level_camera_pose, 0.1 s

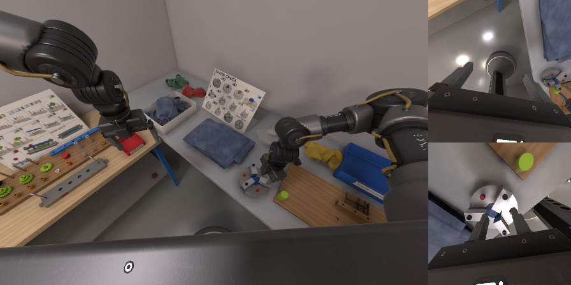R 237 620 267, 0 100 0, 28 0 -96, 49. L -259 393 293, 0 100 0, 96 0 28, 110. Base. Camera 762, 0 80 60, 100 0 0
R559655317500600500528500404049 L435598323500600500596500528110 B500500500

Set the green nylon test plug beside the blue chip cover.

R570656311500600500519500402053
